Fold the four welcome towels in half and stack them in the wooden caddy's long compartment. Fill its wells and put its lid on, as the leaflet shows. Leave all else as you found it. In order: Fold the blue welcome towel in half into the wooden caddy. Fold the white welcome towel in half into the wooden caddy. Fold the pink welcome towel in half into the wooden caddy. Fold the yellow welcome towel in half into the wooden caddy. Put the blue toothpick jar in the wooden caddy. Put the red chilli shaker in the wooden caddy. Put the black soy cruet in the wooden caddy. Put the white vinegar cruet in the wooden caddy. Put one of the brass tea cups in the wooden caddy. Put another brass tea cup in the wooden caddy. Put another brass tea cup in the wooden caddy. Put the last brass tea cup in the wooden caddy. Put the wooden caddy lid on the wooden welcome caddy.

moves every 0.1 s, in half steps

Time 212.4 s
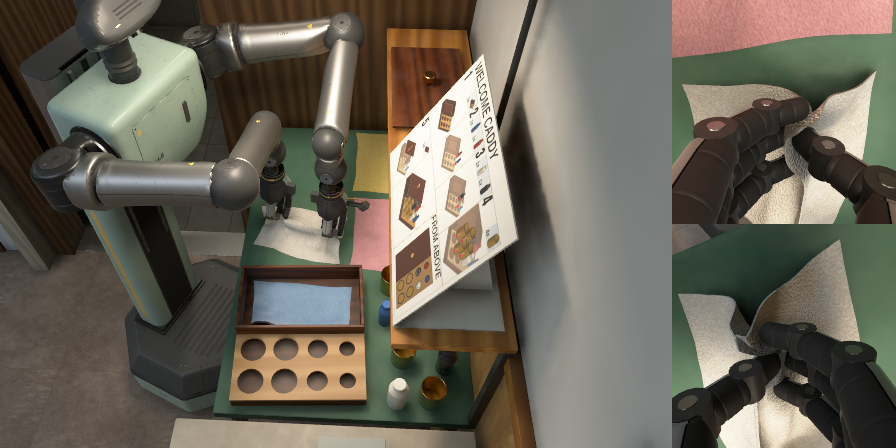C552 R454804495500600501529499596000t500489643i523494642m500507648r477498644e445702429 L493803483501600502471502404000t500515643i523506643m500497648r477505643e498698546

R496470495500496500500 L497472499500496500500
R496468495500496500500 L497468499500496500500
R497466493500496500500 L499466498500496500500
R496468491500496500500e492466495 L499470498500496500500
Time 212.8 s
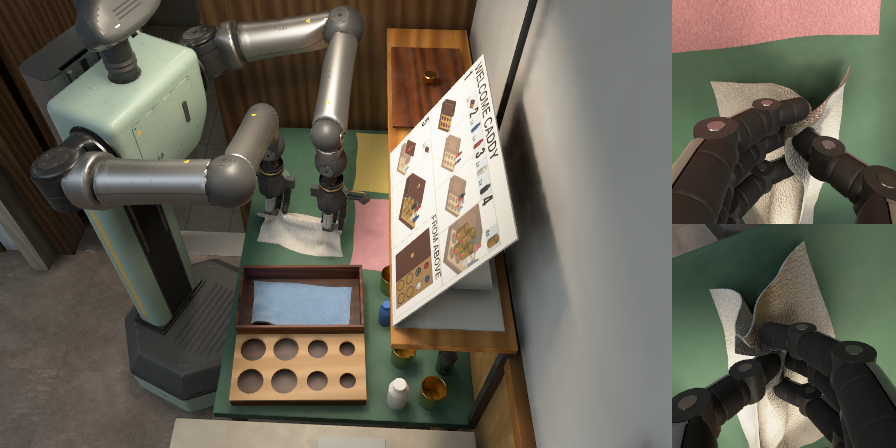C552 R454797494500600501526499597000t500489643i523494642m500507648r477498644e444697427 L493797483501600502474502403000t500515643i523506643m500497648r477505643e498695548

R496470491500496500500e490458495 L497472499500494500500
R496474489500496500500e490462495 L497474497
R496478489500496500500e491472493 L499476496498496501500
R497480486500494500500 L499480496498494501500
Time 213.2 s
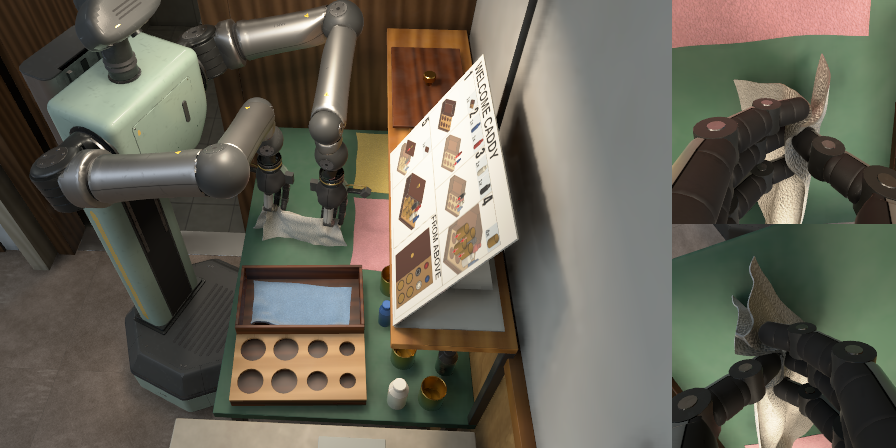C552 R454792492500600500523500597000t500489643i523494642m500507648r477498644e442689426 L493792482500600501477501403000t500515643i523506643m500497648r477505643e497692549

R496482484500492500500 L499484496500492500500
R496484482500490500500 L499486496502490499500
R498486477500488500500 L499486492500488500500e497488493
R499486475500488500500 L500486489500488500500e496484491
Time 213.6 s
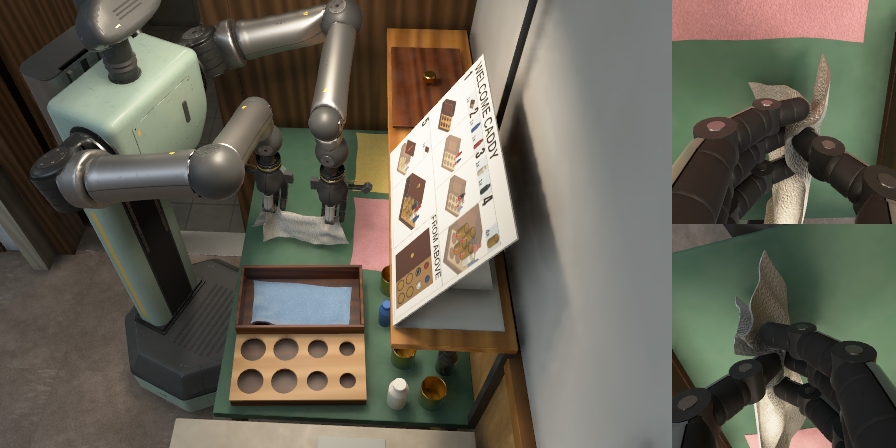C552 R454788488500600500515500599000t500489643i523494642m500507648r477498644e440686422 L493789482500600501485501401000t500515643i523506643m500497648r477505643e496690549

R499488470500488500500 L500486489500488500500e494482485
R499488468500488500500 L500488489500488500500e494484485
R498490467500488500500 L501488487500488500500e495486487
R500492466500488500500 L501490485500488500500
